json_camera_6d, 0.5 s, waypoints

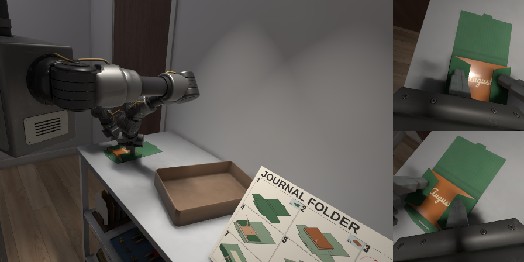R -312 97 1124, -14 60 79, 99 12 8, 0. L -390 63 1183, 21 75 63, 69 34 -64, 0. Base. Camera 561, 14 -93 -35
{"right": {"position": [-0.312, 0.097, 1.124], "rotation": [0.042, -0.792, 0.609, 0.990, 0.116, 0.082], "gripper": 0.000}, "left": {"position": [-0.390, 0.063, 1.183], "rotation": [0.691, -0.568, 0.446, 0.692, 0.343, -0.635], "gripper": 0.000}, "base": [0.000, 0.000, 0.000]}

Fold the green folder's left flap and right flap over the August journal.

{"right": {"position": [-0.314, 0.101, 1.128], "rotation": [-0.274, -0.825, 0.494, 0.896, -0.031, 0.444], "gripper": 0.000}, "left": {"position": [-0.391, 0.062, 1.184], "rotation": [0.691, -0.568, 0.446, 0.692, 0.343, -0.635], "gripper": 0.029}, "base": [0.000, 0.000, 0.000]}
